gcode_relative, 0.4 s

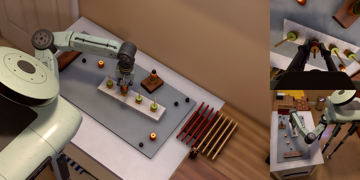R 608 -65 103, 0 0 -100, 44 -90 0, 29. Base. Camera -278 -679 1649, 48 30 -82, 60 -80 6

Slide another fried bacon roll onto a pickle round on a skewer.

G91 G1 X0.1 Y-0.1 Z-1.1 A0.0 B0.0 C0.0 S40.3
